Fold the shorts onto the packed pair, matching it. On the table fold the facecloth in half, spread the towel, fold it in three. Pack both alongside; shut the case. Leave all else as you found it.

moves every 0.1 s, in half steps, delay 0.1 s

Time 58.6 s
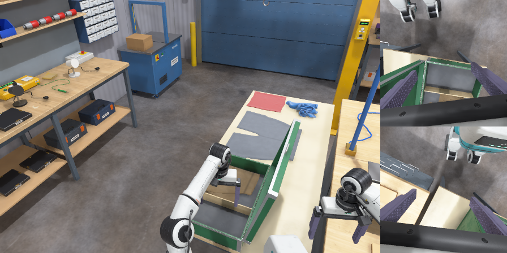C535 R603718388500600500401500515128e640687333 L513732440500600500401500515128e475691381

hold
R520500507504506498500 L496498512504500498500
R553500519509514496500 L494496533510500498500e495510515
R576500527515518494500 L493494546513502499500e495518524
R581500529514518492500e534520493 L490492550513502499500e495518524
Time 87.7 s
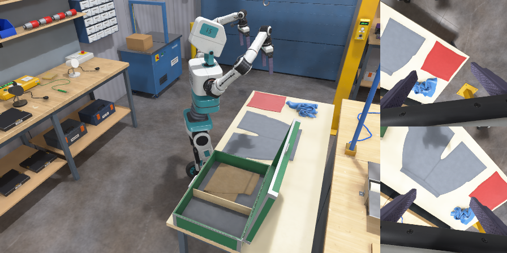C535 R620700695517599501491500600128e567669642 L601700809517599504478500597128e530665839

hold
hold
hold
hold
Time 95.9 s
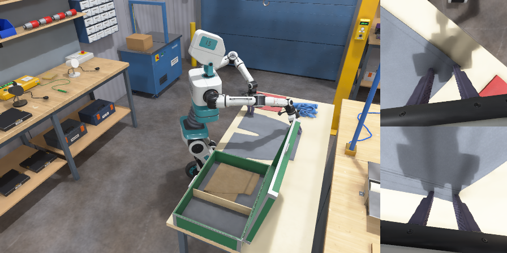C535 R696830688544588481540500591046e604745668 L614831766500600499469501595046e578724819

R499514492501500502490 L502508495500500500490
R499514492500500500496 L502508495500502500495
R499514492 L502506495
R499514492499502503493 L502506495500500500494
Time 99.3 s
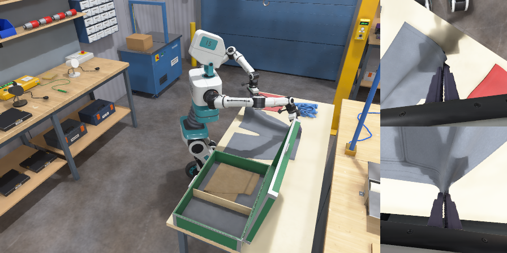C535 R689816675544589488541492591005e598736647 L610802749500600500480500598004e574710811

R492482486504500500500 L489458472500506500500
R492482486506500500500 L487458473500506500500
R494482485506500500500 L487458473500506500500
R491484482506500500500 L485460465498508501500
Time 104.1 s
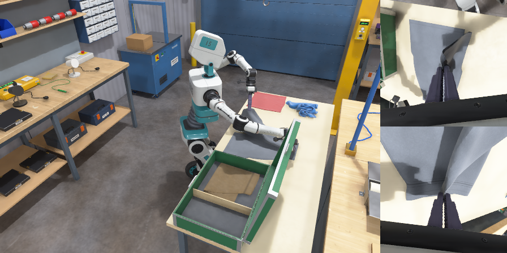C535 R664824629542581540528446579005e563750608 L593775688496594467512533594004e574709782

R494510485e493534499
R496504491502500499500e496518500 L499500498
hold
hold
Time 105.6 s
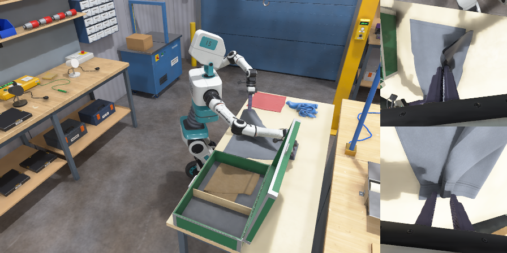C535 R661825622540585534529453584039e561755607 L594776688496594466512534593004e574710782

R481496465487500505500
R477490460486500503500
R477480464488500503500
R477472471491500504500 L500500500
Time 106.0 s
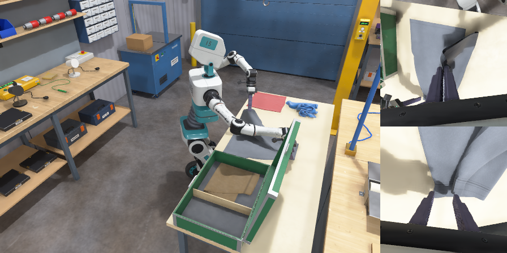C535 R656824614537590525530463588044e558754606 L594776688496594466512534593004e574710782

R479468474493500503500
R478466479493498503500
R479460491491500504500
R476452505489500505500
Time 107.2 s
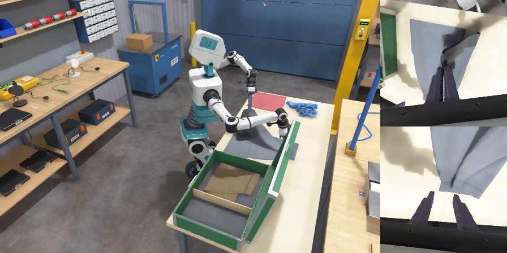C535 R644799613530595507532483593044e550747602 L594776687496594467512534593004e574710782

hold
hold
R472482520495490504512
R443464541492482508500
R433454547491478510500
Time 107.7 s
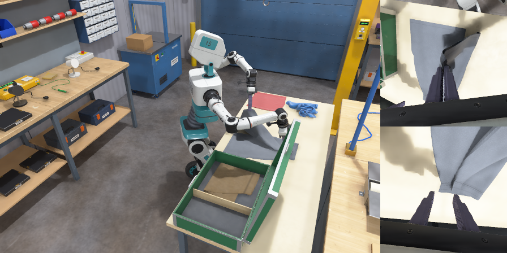C535 R642798615529596507529484594044e549747602 L594776687496594467512534593004e574710782

R433456547490478513500
R433456547490478513500
R433456547491478510500
R430456546491478510500
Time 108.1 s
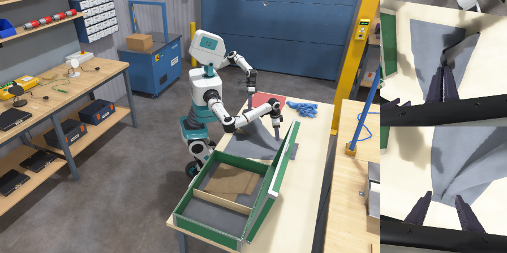C535 R627788625521598503515494599056e545746601 L594776688496594467512534593004e574710782

R436460544492480512500
R461474527495488509500
hold
R498500501
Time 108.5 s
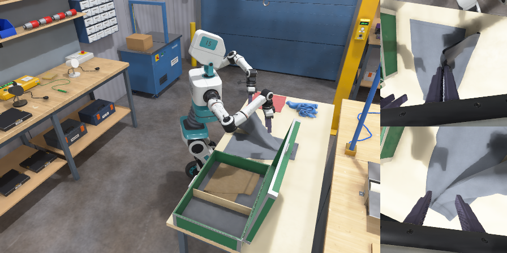C535 R615780633515599500502500600056e545745601 L594776688496594466512534593004e574710782

hold
hold
hold
L503500501
R497500499 L505500502 B498500498
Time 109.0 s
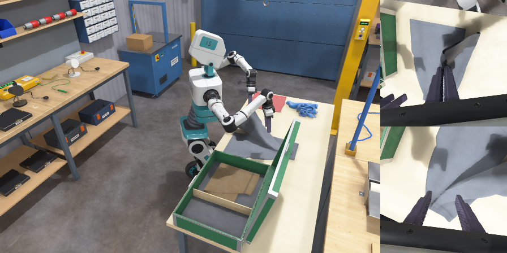C535 R615780633514599500502500600056e545745601 L594776688496594466512534593004e574710782

R497500497 L508500503498498501500 B497500496
R496500495 L508498503 B495500495
R496500495500502500500 L513498505500498500500 B494500493
R494500496 L516500508 B493500492
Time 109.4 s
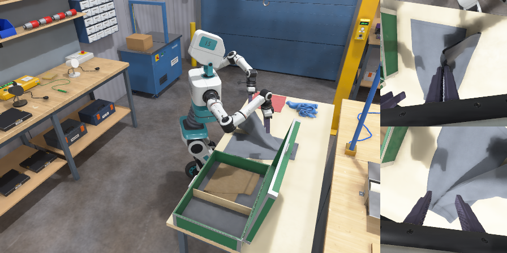C535 R612780632514599500503500600056e542745601 L593776687495594466512535593004e574710782

R493500494 L520500511500498500500 B492500490
R496500495500502500500 L525500513500496500500 B491500489
R496500495 L528498515 B489500487
R494500496 L528500516500496500500 B488500486
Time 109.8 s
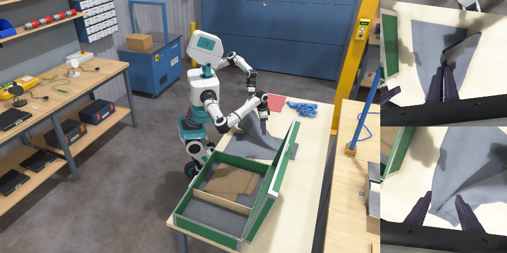C535 R605780627514599499507500600056e533745599 L593776686495594466513534593004e573711780

R494498496 L532500519499494498500e502498510 B487500485
R496498495500502500500 L534500520499494498500e502498510 B487500484
R497500497 L537498521500494500500e504502509 B486501483
R497500497 L540500524500494500500 B485501483
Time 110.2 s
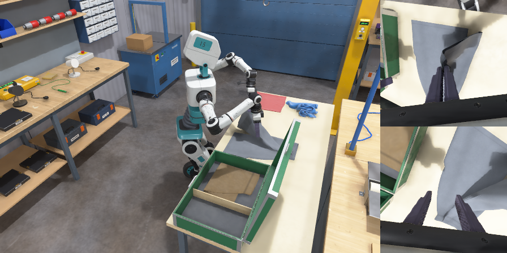C535 R593780621514599498512500599056e520745597 L593776685495594466514535593004e570712779

R497500497 L541500526500494500500 B484500482
R497500497 L540500524500494500500 B484500481
R497502497 L542500524502492499500 B484500480
R497500499 L546498527502492499500 B484500480
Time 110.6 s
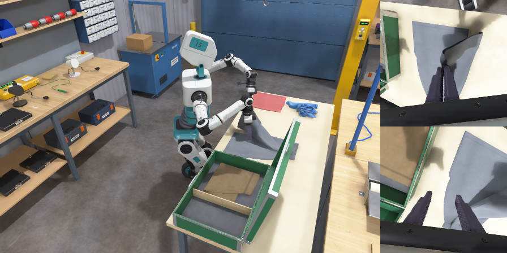C535 R579780614514599498518500598056e505744595 L592776684495594466515535593004e567714777

L546498528500492500500 B483500481
L545500529500492500500 B483501481
L545500529499492498500 B483501481
L545500529499492498500 B484500481
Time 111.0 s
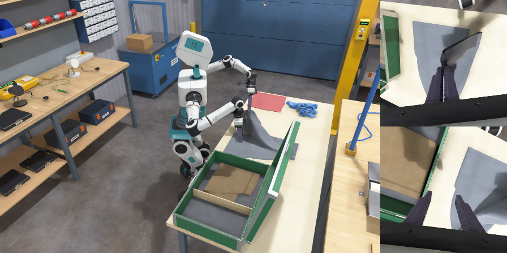C535 R564780609513599497524500597056e489744594 L592776684495594466514534593004e564715774

L544500527500494500500 B484500481
L541500526500494500500 B485500481
R503500501 L541500526500492500500 B486500482
R503500503 L539500527500492500500 B486500484
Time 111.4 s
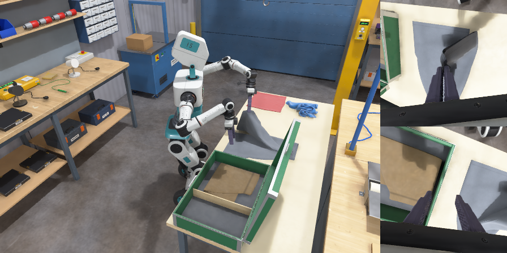C535 R550780605513599496530500595056e474744595 L592776683495594466515534593004e561717773

R505500502 L537500526500492500500 B487500485
R503500503 L534498525500494500500 B488500486
R503500503 L531500524500494500500 B489501486
R506500504 L531502522500494500500e501498508 B489501488
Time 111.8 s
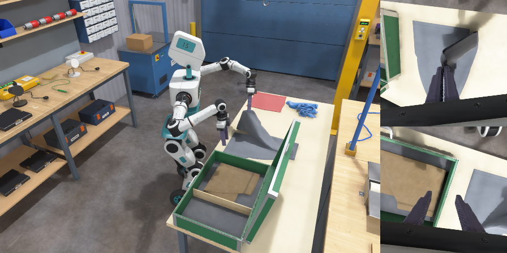C535 R539780602513599495534500594056e463745595 L592776684495594466514534593004e558718772

R506500504500498500500 L526500522500494500500 B491500489
R505500502 L522498517 B492500491
R504500500 L521500515500496500500 B494500492
R506500504500498500500 L517500515500496500500 B495500494
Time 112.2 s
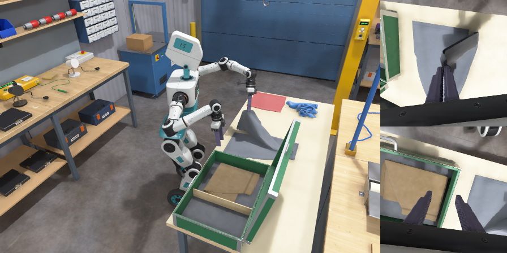C535 R532780602513599495537500593056e455745596 L592776684495594466514534593004e556718771

R506500504 L512500514500496500500 B496500496
R508500503 L508500510 B497500497
R508500503500498500500 L506500508500498500500
R506500504 L506500510
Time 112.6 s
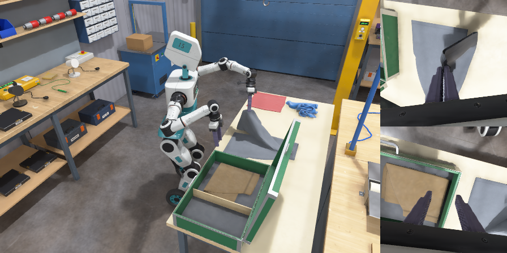C535 R529780602513599495537500593056e453745596 L592776686495594466513534593004e556719772

R505500502 L507500512500498500500
L506498508 B500500498
R497500499 L502498506500498500500 B500500497
R495500498 B500500496
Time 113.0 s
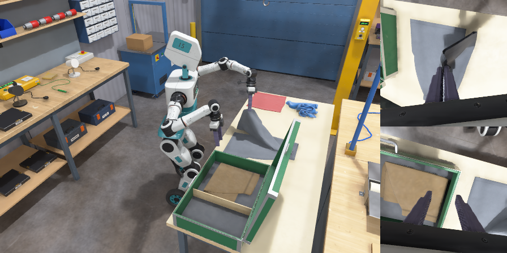C535 R530780602513599495537500593056e454745596 L594776687496594466512534593004e556719773

R495500498 L502500504 B500500496
L503500507 B500500495
R497500499500502500500 L504500509500498500500 B500500494
R497500499 L503500507 B500500493
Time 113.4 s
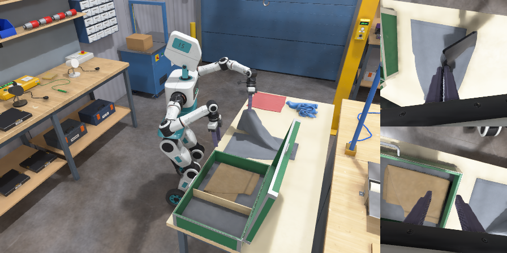C535 R527780601513599495538500593056e451745597 L593776687495594466512534593004e557718773

R497500497 L502498510500498500500 B500500493
R497500499 L503498512500496500500 B500500492
R497500499 L505500513 B500500491
R496500500 L506500515500498500500 B500500490
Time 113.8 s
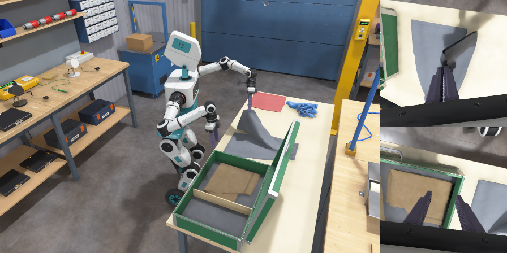C535 R524780599513599495541500591056e447745597 L593776686496594466512534593004e558718774

L505500517500496500500 B500500490
R497500499 L505498517500496500500 B500500489
R497500497500502500500 L506498519500496500500 B500500488
R497500497 L506500519500496500500 B500500488
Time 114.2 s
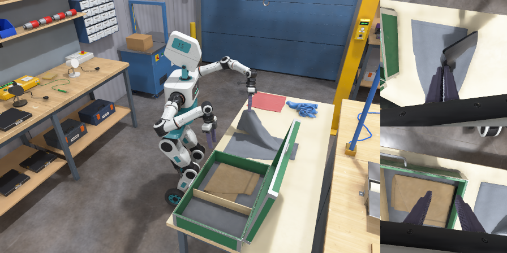C535 R519780597513599494543500590056e442745598 L593776685495594466513534593004e560717774

R497500499 L509500522500496500500 B500500487
R497500499 L509500522500496500500 B500500486
R496500500 L507500523500494500500 B500500485
R496500500 L508500525500494500500 B500500485
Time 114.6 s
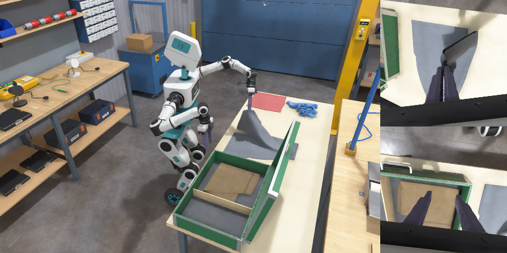C535 R513780594512599494548500588056e436745599 L593776685495594466514534593004e562717775

R497500499 L510500528500494500500 B500500485
R497500499500502500500 L510500528500494500500 B500500484
L511498528500494500500e499490524 B500500483
R497500499 L510498528501494502500 B500500482
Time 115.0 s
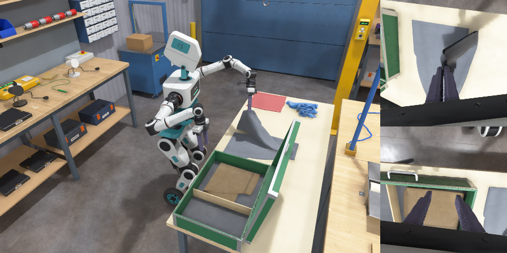C535 R505780592512599493553500585056e429745600 L592776684496594466514534593004e565716776

R497500499 L510498530501494502500 B500500482
R497500499 L511500532500494500500 B500500481
L514500533500492500500 B500500481
R496500500 L512500534500492500500 B500500480
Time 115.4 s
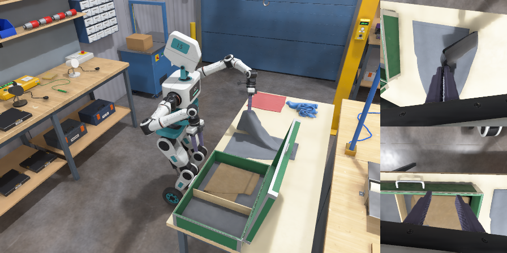C535 R496781590512599492557500582056e421745603 L592776684495594466515534593004e567715776

L513500536500494500500 B500500480
L513500536500492500500 B500500479
R498498501 L513500536500492500500 B500500479
R497498499500502500500 L513500538502492499500 B500500479
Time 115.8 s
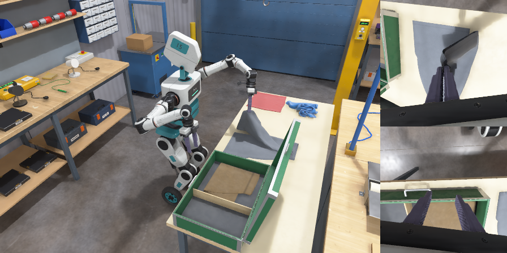C535 R487781588511599492562500578056e412745606 L592776683495594466515535593004e571714777

R497500499 L514498540502492499500 B500500478
R497500499 L514498540500492500500e497492536 B500500478
L514500540501492502500 B500500477
R498500501 L514500540501492502500 B500500477
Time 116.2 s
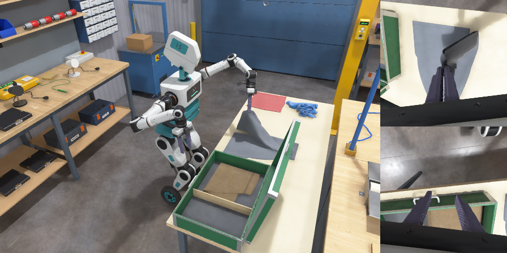C535 R476780586511599491568500573056e403744610 L592776683495594466515534593004e574714778

R497500499 L515500541500490500500 B500500477
L515500541500490500500 B500500476
R498500501 L516498543500492500500 B500500476
L516498543500492500500 B500500476
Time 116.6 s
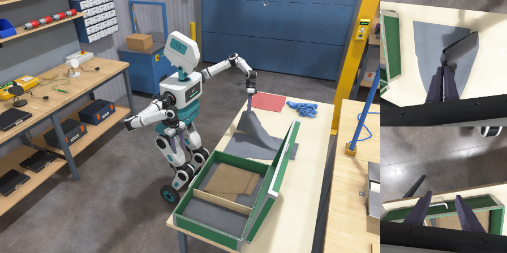C535 R465780586510599490573500568056e394744614 L592776682495594466515534593004e577714778

L516500543500490500500 B500500476
R498500501 L516502543500490500500e495498541 B500500475
L518500544502490499500 B500500475
L516498545503490501500 B500500475
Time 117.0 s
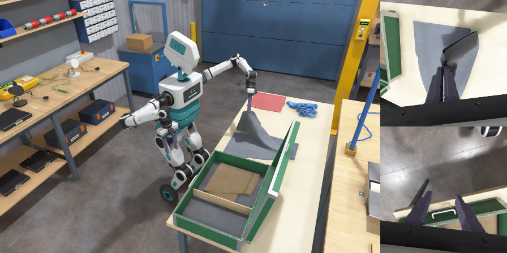C535 R454780586509599489578500563056e385744620 L592776682495594466516535593004e580714779

L516500545501490502500 B500500475
L516500545500490500500 B500500475
L517500547500490500500 B500500475
L516498545500490500500 B500500475
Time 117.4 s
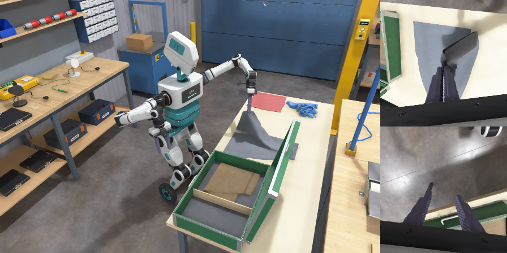C535 R442780587508599489583500556056e376744626 L592776682495594466515534593004e583715779

R500500500501502502500 L516500545500490500500 B500500475
L517500547500490500500e494506544 B500500475
R500500500500500500500 L516500545500492500500 B500500475
R497500499 L516498545500492500500 B500500475
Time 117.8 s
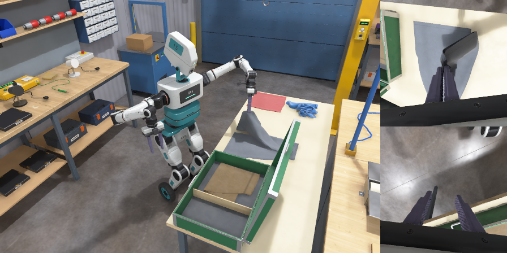C535 R431780589507599488587500549056e368744633 L592776682495594466515534593004e586718779

L516500545503490501500 B500500475
R500500500 L516500545503490501500 B500500475
L516500545500490500500 B500500475
L517500547500490500500 B500500475
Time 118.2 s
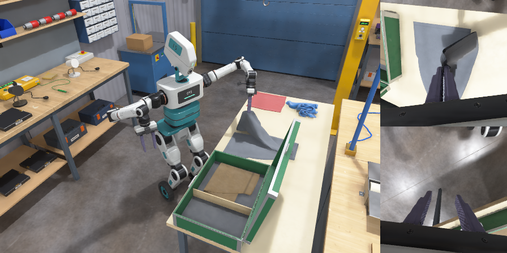C535 R420780592506599488591500543056e361744641 L591776682494594466516534593004e589721779

L518500544500490500500 B500500475
L516500545502490499500 B500500475
R502500499 L516500545502490499500 B500500476
L516500545500490500500 B500500477
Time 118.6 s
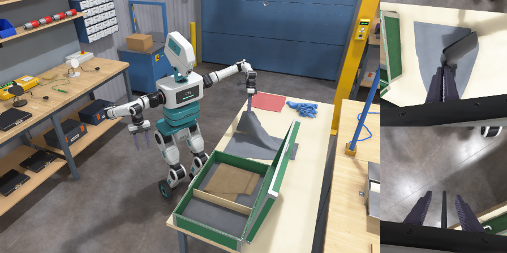C535 R409780595505599487593500535056e354744649 L591776682495594466516534593004e591726778

R502500499 L518500544500490500500 B500500477
L516500543501490502500 B500500476
L515498541500492500500 B500500477
R502500499 L515498541500492500500 B500500478
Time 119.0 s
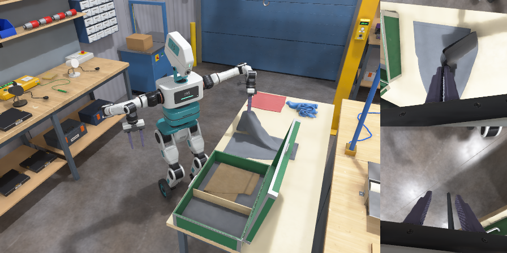C535 R399780599504599487596500529056e348744657 L592776682495594466515534593004e593733777

L516500543502490499500 B500500478
L515500541502492499500 B500500478
R500500500 L514500540500492500500 B500500478
R502500499 L516500539500492500500 B500500479
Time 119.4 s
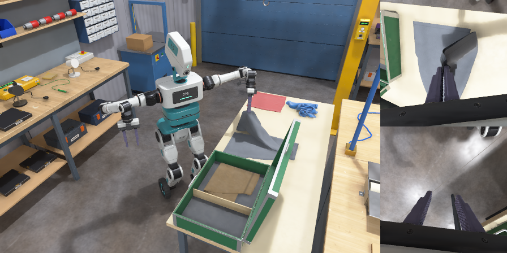C535 R392780603503599487597500523056e343744664 L592776682495594466515534593004e595740775

R502500499500498500500 L513500538501492502500 B500500480
R502500499 L513500538503492501500 B500500480
R502500499 L515500537502492499500 B500500480
L515500535500492500500 B500500481
